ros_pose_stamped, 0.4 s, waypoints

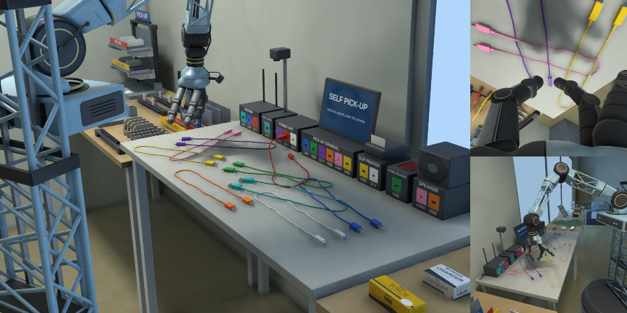R 747 116 116, -1 5 -100, -98 -18 0, 20, tips 0 -22 176, 30 124 157, 0 21 178, -30 124 157. Base. Camera -932 -1194 705, 78 53 -33, 55 -83 -4
pose: {position: {x: 0.7474, y: 0.1159, z: 0.1161}, orientation: {x: -0.769, y: 0.638, z: 0.021, w: 0.018}}
gripper: {position: 0.0197}
thumb: {thumb_x: 0.0000, thumb_y: -0.0225, thumb_z: 0.1758}
index: {index_x: 0.0303, index_y: 0.1244, index_z: 0.1573}
middle: {middle_x: 0.0000, middle_y: 0.0206, middle_z: 0.1778}
ring: {ring_x: -0.0303, ring_y: 0.1241, ring_z: 0.1572}
base: {forward: 0.0000, left: 0.0000, turn_left: 0.000}

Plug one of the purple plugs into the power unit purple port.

pose: {position: {x: 0.7321, y: 0.1577, z: 0.0555}, orientation: {x: -0.851, y: 0.525, z: 0.025, w: 0.018}}
gripper: {position: 0.0205}
thumb: {thumb_x: 0.0000, thumb_y: -0.0229, thumb_z: 0.1760}
index: {index_x: 0.0303, index_y: 0.1254, index_z: 0.1572}
middle: {middle_x: 0.0000, middle_y: 0.0210, middle_z: 0.1780}
ring: {ring_x: -0.0303, ring_y: 0.1244, ring_z: 0.1570}
